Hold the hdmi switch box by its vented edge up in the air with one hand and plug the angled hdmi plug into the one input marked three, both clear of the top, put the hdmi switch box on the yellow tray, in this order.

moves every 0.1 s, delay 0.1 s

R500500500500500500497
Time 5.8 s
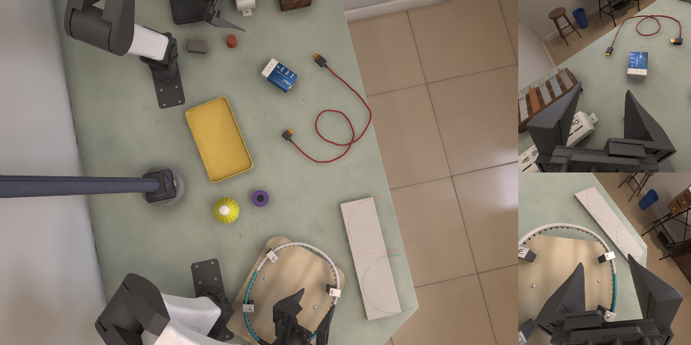C585 R533718198565562543576445465075 L496720362582553478453540421075

R502495503498499498500 L501498499501502499500
R505488508494497495496 L502496498503505497500
R506480518489494492500 L503494496507510496500
R507473530485490490497 L503493495511515494500
R507468538481488488500 L504491494515520492500
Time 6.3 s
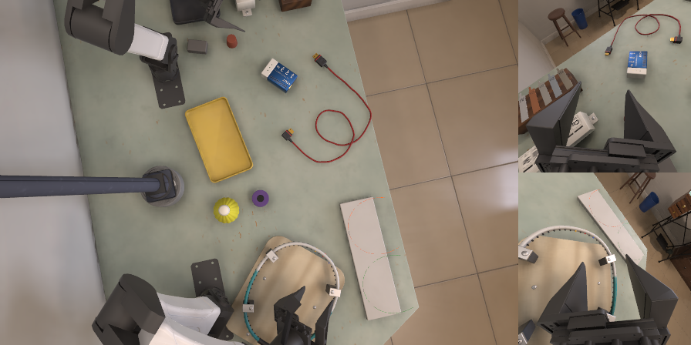C585 R533717201565562544576442469065 L496720362582553477451541423075

R508464543480488486497 L504490493518522491500
R508464544479489486500 L503493491520524491500
R508465545479490486497 L502496490521525492500
R509467544480491487500 L502498490522525493500
R511469544480491488497 L502498490522525493500
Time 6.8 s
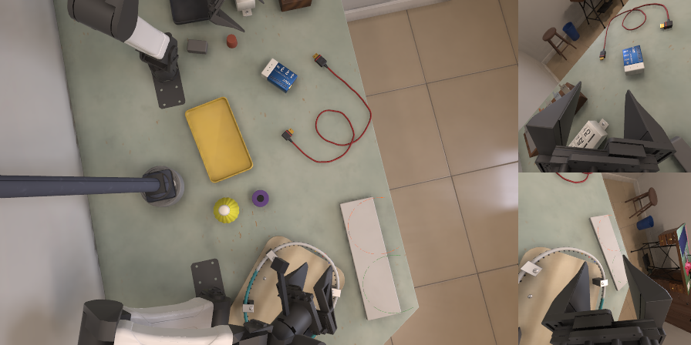C585 R532707220563562547571429498059 L498719360579553468440556444075

R511472544480491487500 L502497491522525493500
R509475546480491487496 L502497492522525493500
R504479548481489485500 L501497493522525493500
R498482552482488484497 L501498493522525493500
R491491554484486483500 L500499492522525494500
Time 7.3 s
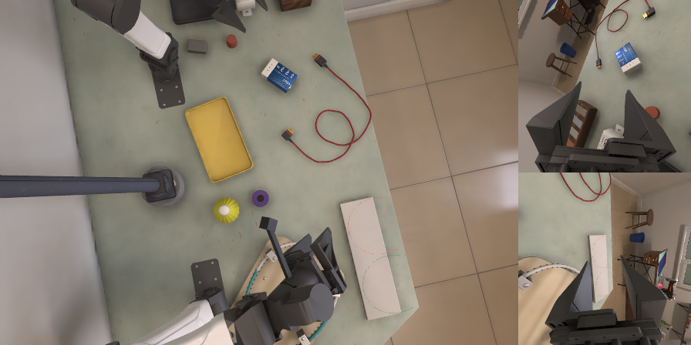C585 R531699239561564547559424526049 L499717357575554460435571473075

R483504557485484483500 L499500492521525494500
R477512559488483483500 L499500492521525494500
R472515562491482482500 L499500493521525494500
R469516565495482481500 L498500493522525494500
R467518567497481481500 L498500493522525494500
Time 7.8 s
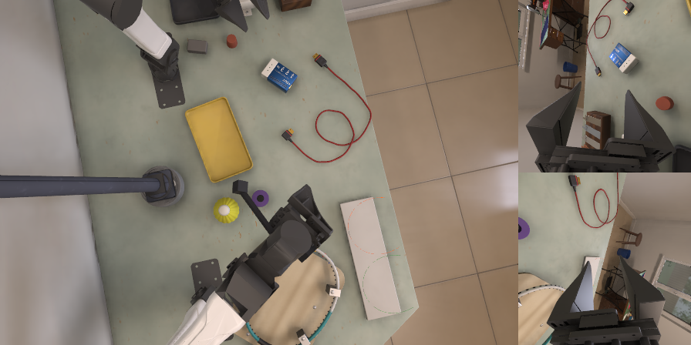C585 R521701260559561553539421548049 L500716354568557454438579505075

R469516565499482482500 L498500494522524494500
R475510561501484482500 L499501494522524494500
R483499553504487484500 L499500495523524493500
R491490543506491486500 L499499496524524492500
R497486530506495489500 L499499497525524491500
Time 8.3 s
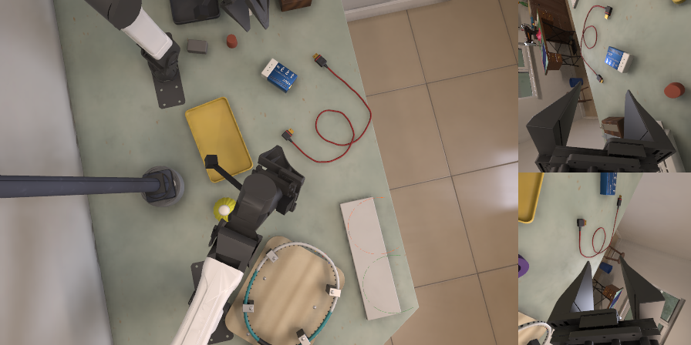C585 R508707281554554565513418556049 L500716351560562450451578539075

R501486520 L499499497525524491500
L501499498526524490500
L504499500526524490500
L505500501526524490500
R503492506502500497500 L505500502526524490500
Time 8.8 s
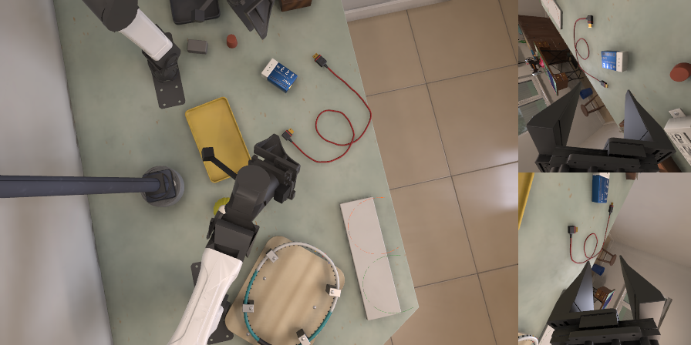C585 R507705285555549568508416554049 L500716349554568450469571563075

L505501501526523490500
L505501501526523490500
L503504500525524490500
L500508499524524491500
L499510499523523492500
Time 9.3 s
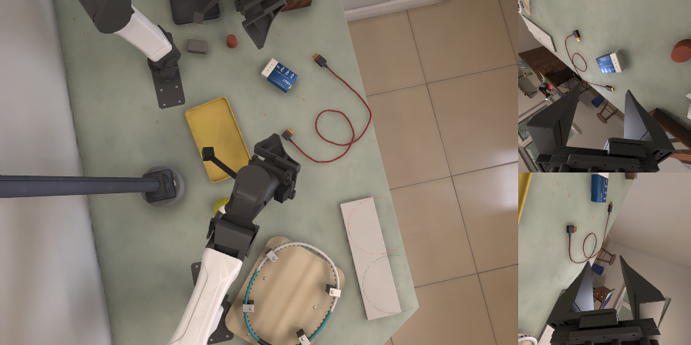C585 R508705285555549568508416554049 L501718346547574452493557582075

L500510499523523492500
L500510499523523492500
L500510499523523492500
L501510500523523492500
L502509500524523492500
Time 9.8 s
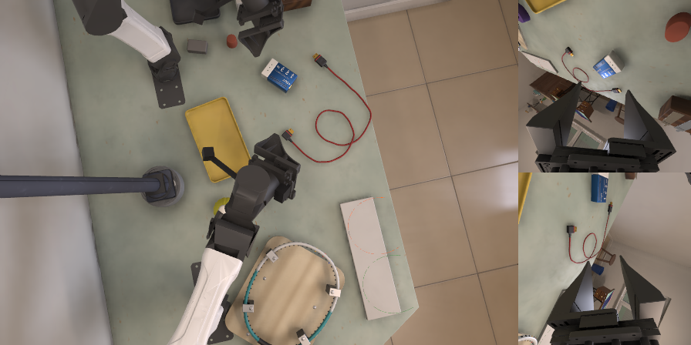C585 R508705285555549568508416554049 L501720343542580457518539590075

L503509501524523491500
L503509501524523491500
L503509501524523491500
L503510501523523491500
L505518500521521493500
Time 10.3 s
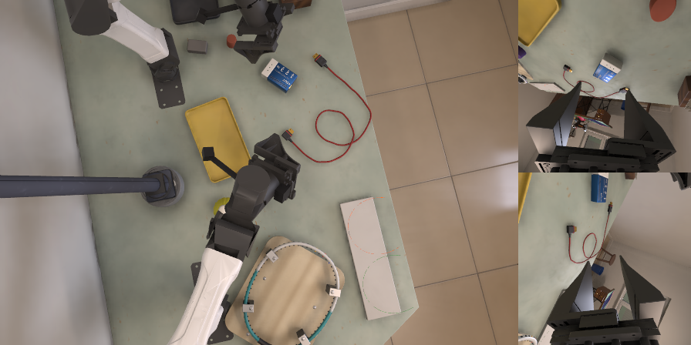C585 R508705285555549568508416554049 L502722341539585465543517589075

L507530500518517495500
L507536500513512498500
L507535501509506499500
L507528503
hold
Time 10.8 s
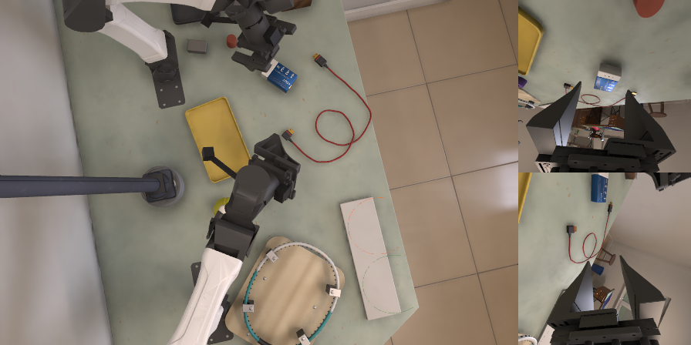C585 R508705285555549568508416554049 L502730339536589471557504582075

L507510503503500498500
L505506502
hold
hold
hold
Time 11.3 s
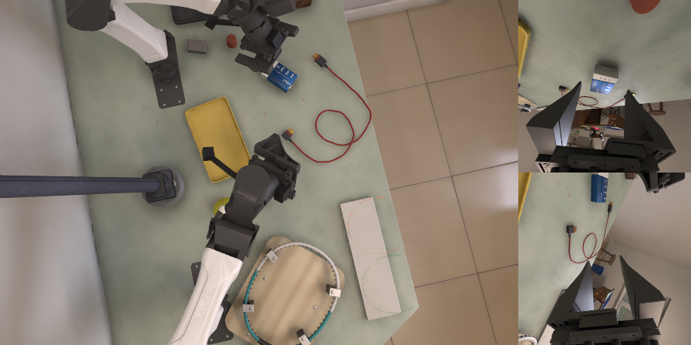C585 R508705285555549568508416554049 L504732340538588473557501582075

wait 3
L500514497500503500500
L502523495499506499500
L503533494499507499500
L505539493500507499500
L507537494500505499500
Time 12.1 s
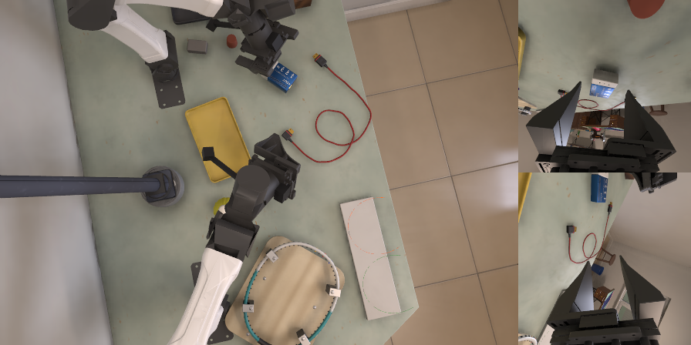C585 R508705285555549568508416554049 L504736340537588472559501581075

L509531495500503498500
L510523496
L509516497
L507511497
L505508498500500499500
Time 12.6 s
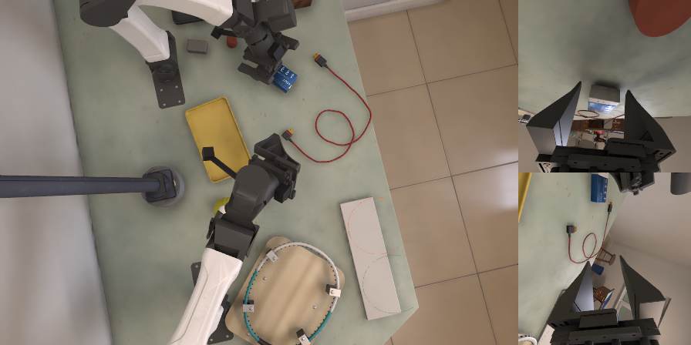C585 R508705285555549568508416554049 L505745339537588471561500579075

hold
L500506498500500500460
L499506498500500501460
L498505498500500501460
L497505498500500501460
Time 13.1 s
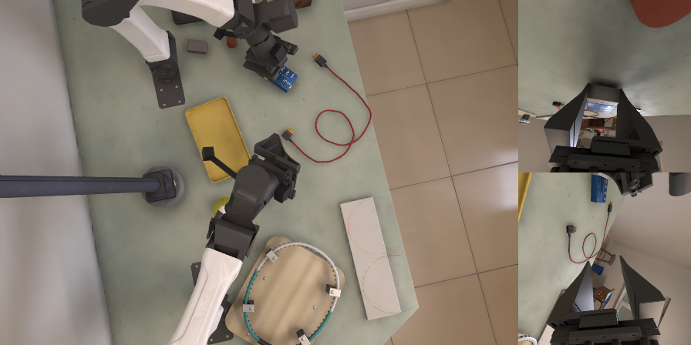C585 R508705285555549568508416554049 L507746339538588471561499579049

L497505498500500501490
L497505498500500501490
L497505498500500501490
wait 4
L502488500500500499500
L506471500500500497500
L508454492496500497500
L509440482491500497500
L511442469485500499500
L507455456479500503500
L503469445475501506500
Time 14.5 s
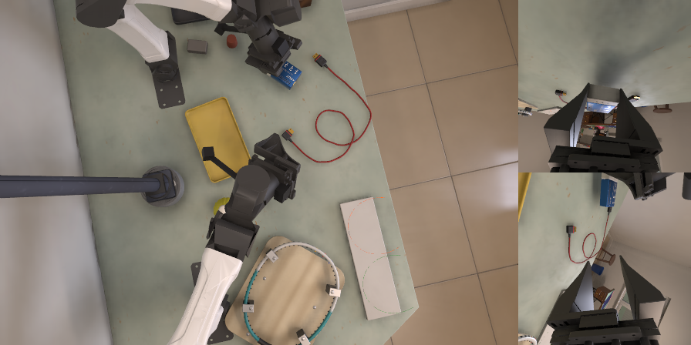C585 R508705285555549568508416554049 L510735338541586470561499579049

L502478440472501507500
L504479437471501507500
L507477437471500506500
L508475437470499505500
L509475438471499505500
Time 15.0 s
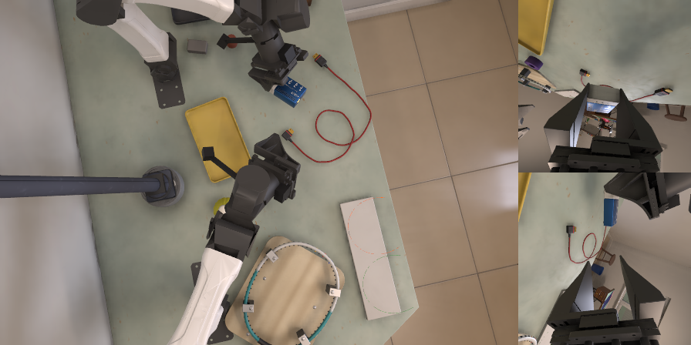C585 R508705285555549568508416554049 L510728322535579449562521576049

L507479443472499505500
R502494505 L504483450475499506500
L504486459479499505500
L503489469484499503500
L502493478488500502500
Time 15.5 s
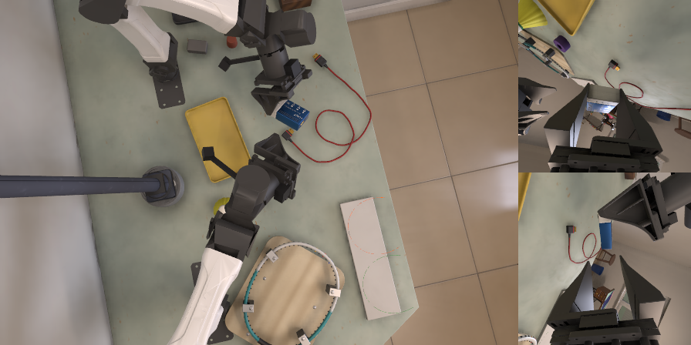C585 R508705285555549568508416554049 L511724306531566432559543568049

hold
hold
hold
L498501494496501502500
hold
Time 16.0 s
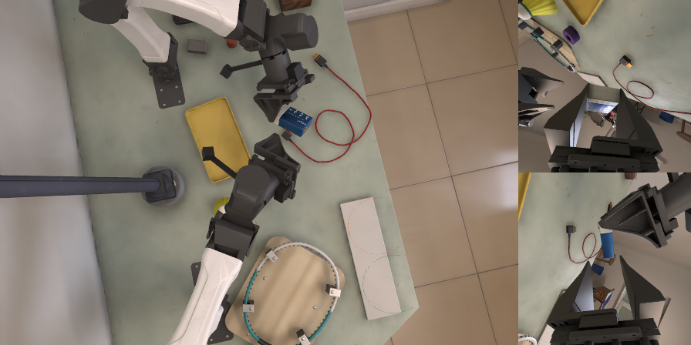C585 R508705285555549568508416554049 L512721302531561427558548566049

hold
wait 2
R508503507502503499500
R514511510503506501500
R522511522506508500500
R527508533509509500500
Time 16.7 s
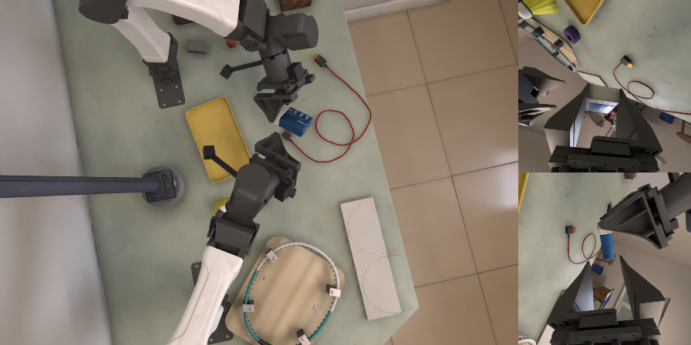C585 R509706286556548567508416554049 L511721301531561427558549566049

R528506537509506499500
R528502538509504498500
R528495535509502497500
R526489531509501497500 L498502495
R522488526
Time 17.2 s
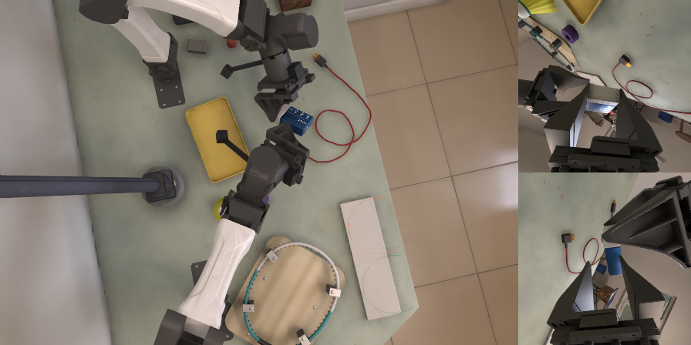C585 R515714294558549565512416553049 L512722302532562428557548567049

R519486523508500497460
R516485520508500497460
R513487515506501497465
hold
hold
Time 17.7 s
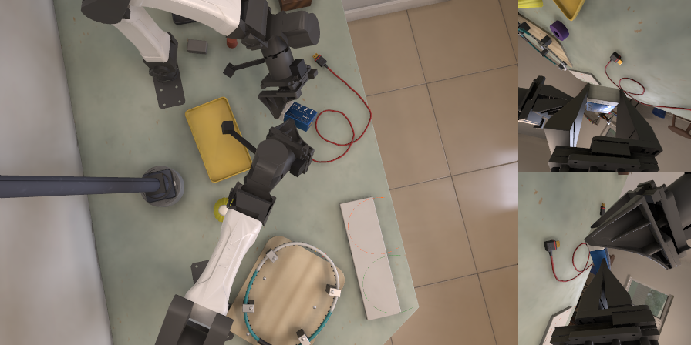C585 R518711299558544569510413548000 L514723305535564432555545571049

hold
R501501498499502500519
R493503492498502501539
R489502487
R487495486501502500533
R489490485502503500500
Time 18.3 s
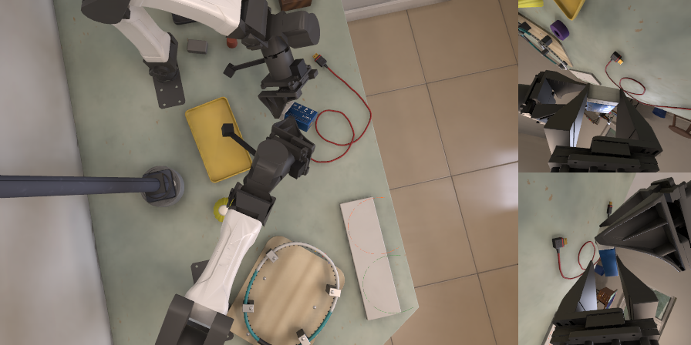C585 R516714298557548567511415551050 L514723303534563430556546569049

R491489484
R494493486501503500500
R496499487
hold
hold
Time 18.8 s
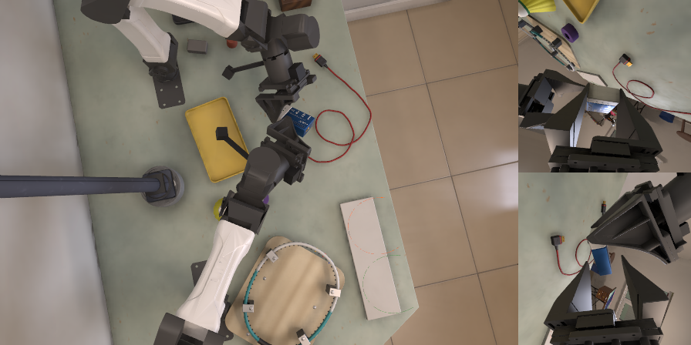C585 R514710295559544568511413548054 L513722301532561427558548566049

hold
R498504493
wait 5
R504507499500499500500
R510510504501496500500
R517507510503496499500
R520503517504495498500
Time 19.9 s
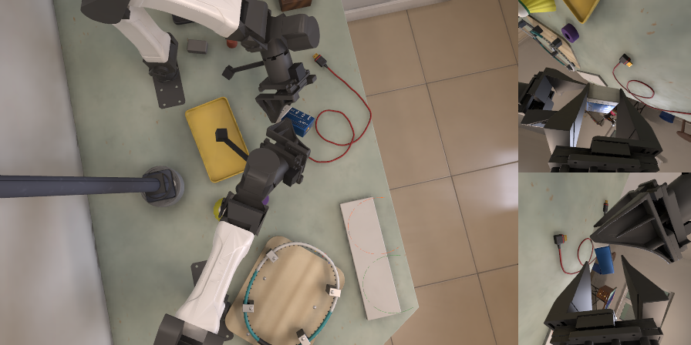C585 R514710294559545567511413548054 L513722301532561427558548566049

R518502518
R513498519
R509490518505497498500
R508487516
hold
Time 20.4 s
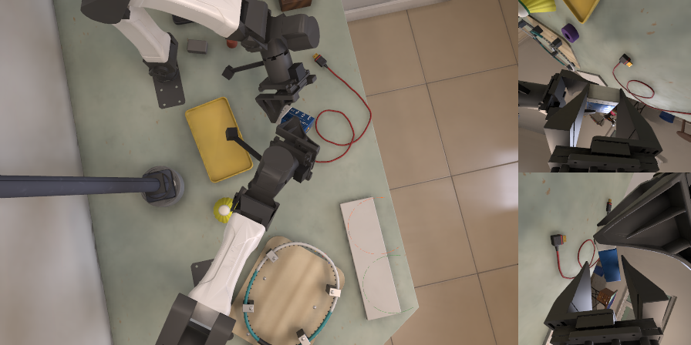C585 R520714297557545569510413548054 L513722301532561427558548566049

hold
hold
R504493507502499499460
R504493507502499499460
R504493507502499499460
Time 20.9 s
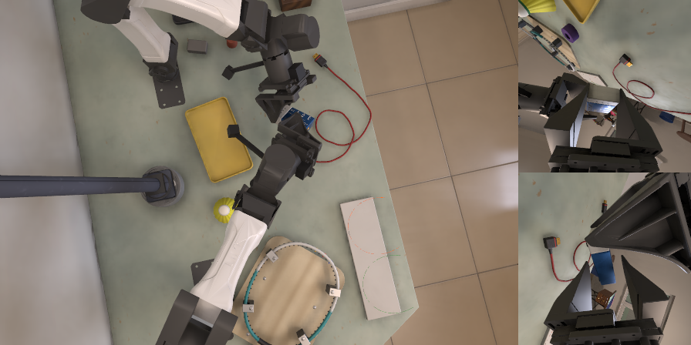C585 R520714298557544570510412547048 L513722301532561427558548566049

R504493507503499499474
hold
hold
L494500495497502502519
hold
hold
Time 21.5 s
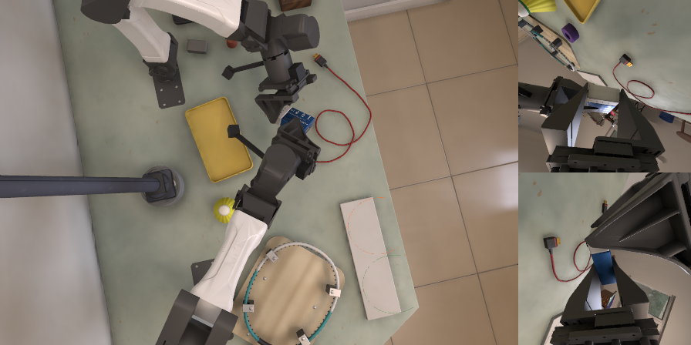C585 R520714298557544570510412547025 L513722301532560427558549565065

L494501496
L494500498
L494494504499501500500
L493486511500502499500
L491480519501502498500
L489474526501501498500
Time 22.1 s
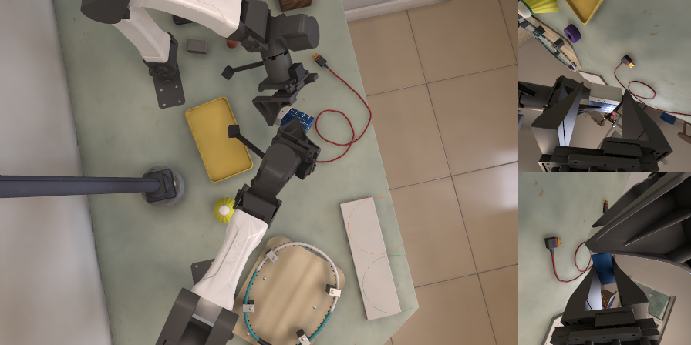C585 R520714298556544570510413548024 L512722302531560427558550565068

L493470532504499496500
R503490505502499498500 L496472531507498496496
R503491496498497497500 L498485517512500500500
R503491486493494494500 L500499501517503504493
R510490473488492491500 L504510490523504506500
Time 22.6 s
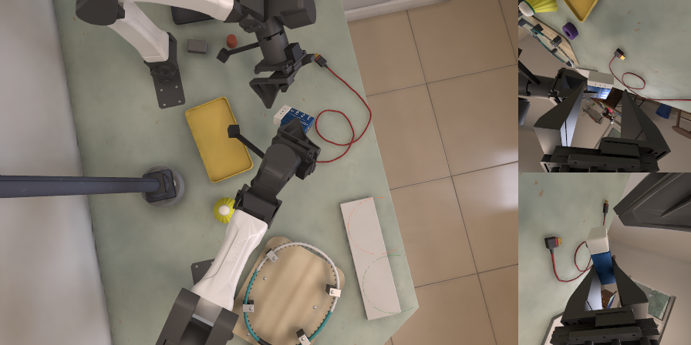C585 R520714298556544570510413548024 L511715310534563430557546568064

R516487463484490488500 L507517484527505506493
R522483455482489486500 L510522483529505507500
R524485451480489485500 L512521486531503506493
R525490450477488485500 L514519488531503504500
R525493449476487485500 L515518488532503503493
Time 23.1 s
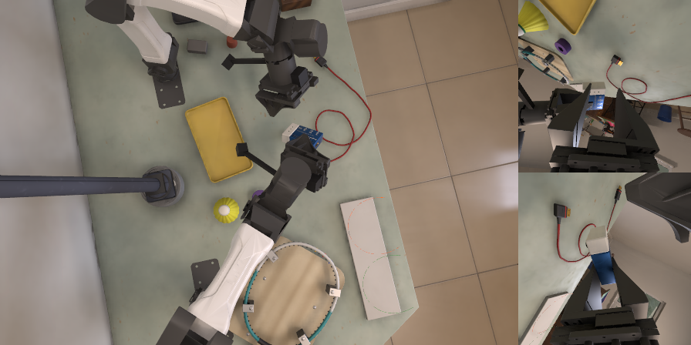C585 R526714287557550565500421561024 L512719304525578443562532571044

R526493449475487485500 L513518488532503503500
R526493449475487485500 L512518488532503503493
R527492449476487484500 L512518487531503503500
R527492450477487484500 L513518486531503502493
R525490454479488485500 L518520481528503501500
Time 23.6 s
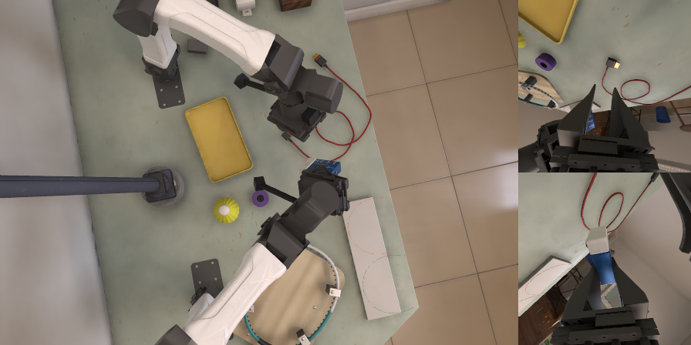C585 R537715269559559555485441579024 L517724296519593467567512573030

R522489460483490487500 L521525477525504499500
R518488470487492489500 L516537483521503500500
R513488480491494492500 L508547493517502502500
R509487489 L501546503513501503500
L500537507508499503500
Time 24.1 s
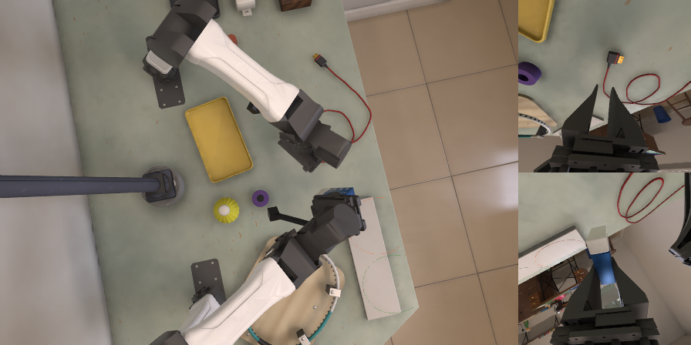C585 R544717255562563547474460588024 L522733288517598490572495569023

R504485499 L501526506505499501500
hold
L501512503
hold
hold
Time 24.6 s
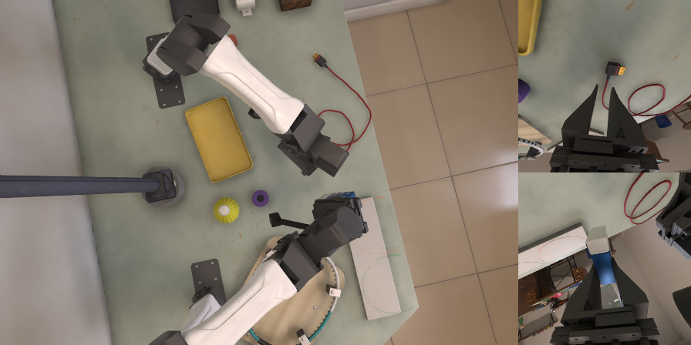C585 R544717253562564545472464589024 L522740288515599495572492569023

hold
hold
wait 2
L501512504501500501497
L502515504500501502495
L502519506499501502500
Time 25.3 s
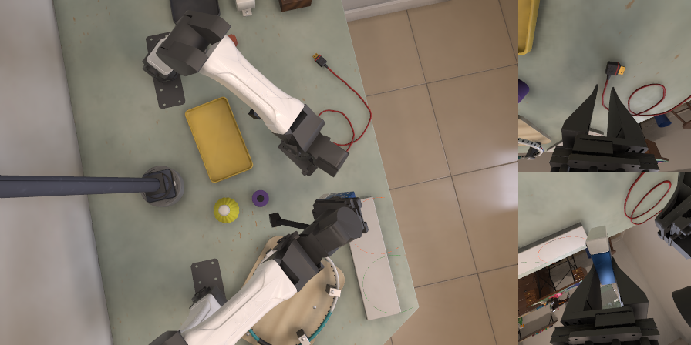C585 R544717253562564545472464589024 L522740288516599495572492569020

L501522507
L499523507500500502500
L497522506
hold
L498513502500501501497
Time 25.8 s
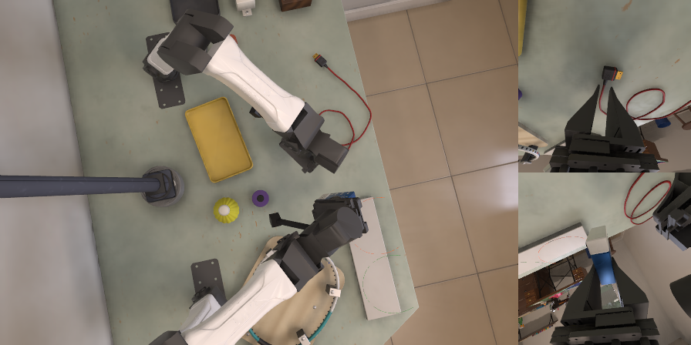C585 R544717253562564545471464589024 L522743290515599494572493569018

L499510501
hold
hold
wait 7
L499503502499501500500
L500502503498502499500
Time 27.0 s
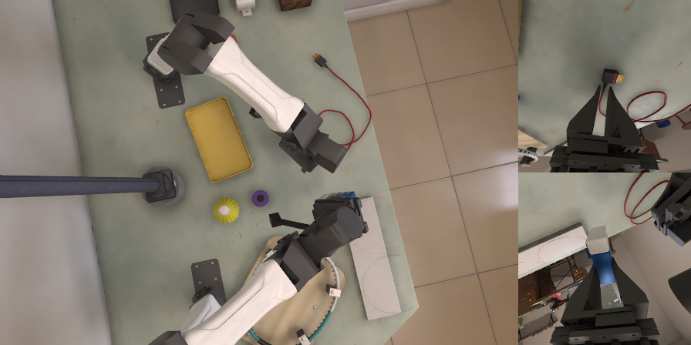C585 R544717253562564545471464589024 L522745290516599494572492569015

L496509505499502500500
L493517506501502502500
L494516506501501503500
L494517506
L494516506501501503486
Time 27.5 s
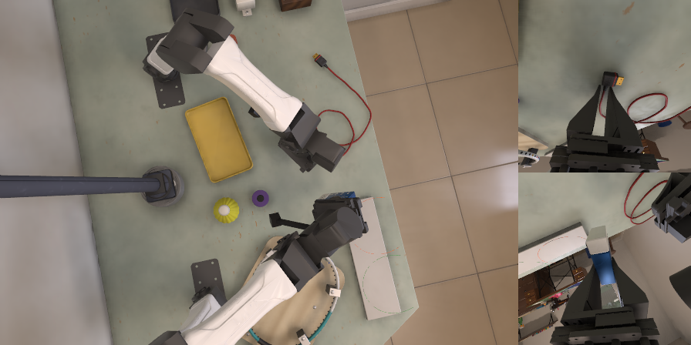C585 R544717253562564546471464589024 L522746291517598493573492568015

L494516506
L495516507502501503500
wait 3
R503487506501497491500 L495493503500498503500
R501488510499494486500 L494473499498496503500
R498487516498490480500 L494466500497490507500
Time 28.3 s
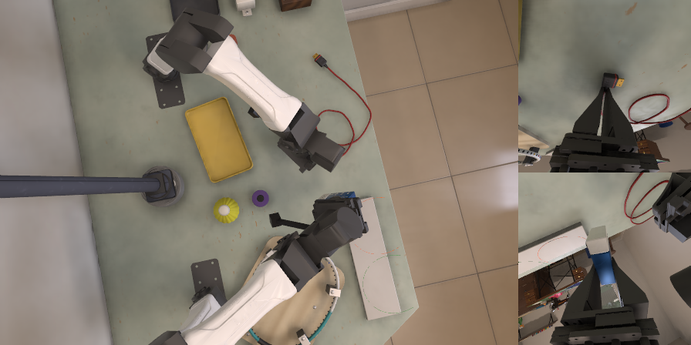C585 R544717253562564546471465589024 L522746290516598492573493568005

R495486521498487476500 L496463501496484511500
R491486525497485474500 L501466502493478512500
R491484526497484472500 L501477506493474514500
R492480526497484471500 L496490510493472517500
R492478526498484470500 L491500511494471520500
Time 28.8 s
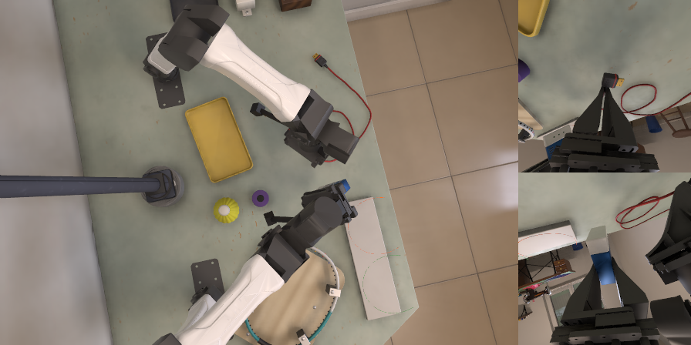C585 R539717261565554554450478583024 L524735291511599488559503581005

R492478524498484470500 L491503509494471521500
R491479523497485470500 L493500506493471519500
R491485522495485471500 L497497505492471518500
R491491522493486472500 L499496504491470517500
R491492522491487472500 L499496504491470517500
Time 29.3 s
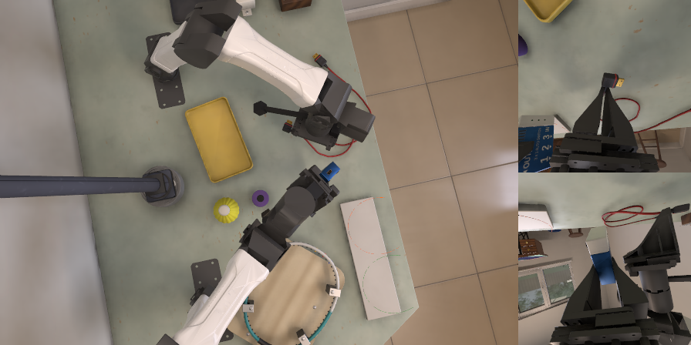C585 R534715268565542563433495574024 L522735295498599484535515592005

R491491522489489472500 L500496503491470517500
R491486527488492473500 L500497503491471517500
R490481531487494473500 L501496503491471517500
R488484529483497475500 L501496503491471517500
R488487528480500477500 L501496503491471518500
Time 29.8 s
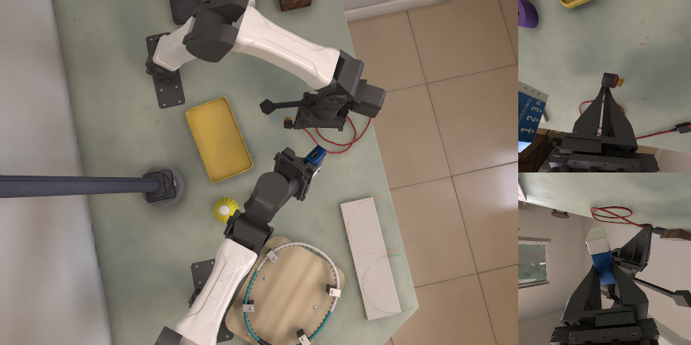C585 R527716277565536567424524560024 L523734299489596473500527596005

R489486527479504477500 L498498503492471520500
R489488524477508478500 L496500503493471521500
R488493519475511479500 L495500504493471522500
R488495515473514480500 L497499504492471522500
R488495514474516481500 L498498505492471522500
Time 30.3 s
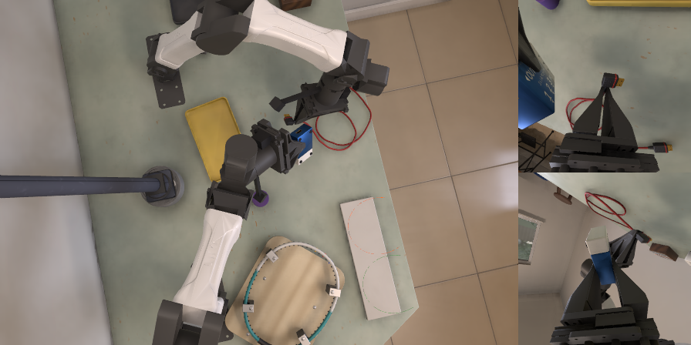C585 R520714288572535559432551553024 L523733301482591463468530590005

R488493514476517481500 L499498505492471522500
R487491515476517481500 L499498505492471523500
R486492515476516481500 L499497504492471523500
R487493514478514483500 L499497504491472524500
R489493512480512484500 L498498504491472525500
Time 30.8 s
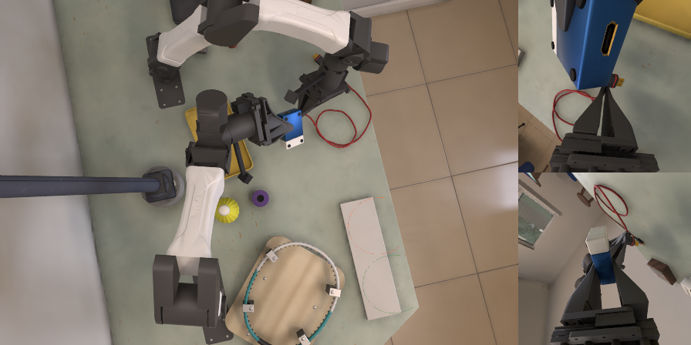C585 R514713297583535543446570547024 L524732305479585452442528576005

R492495508 L499498504491472525500
R496496506489507490500 L500498503491473525500
R503497505493505494500 L501498503491473525500
R509497506497504497500 L502497503491473525500
R512497507 L504498504491473525500
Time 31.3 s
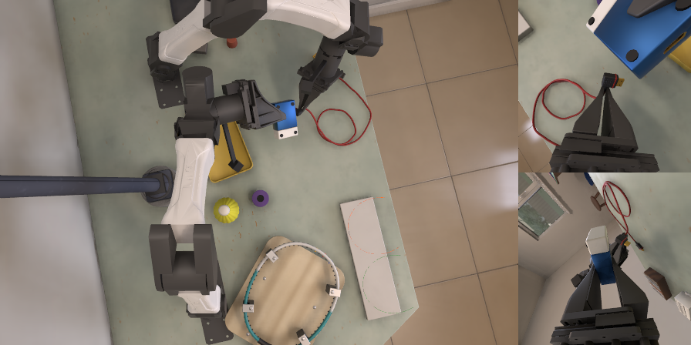C585 R512713301589532533457581539024 L526731307478576439417518553005

R512497507 L505497504490473525500
R511498506 L509491505490473521500
R510500505 L512486505490473518500
R507500504 L512485506490473517500
R505499503499501499500 L512486507490473518500
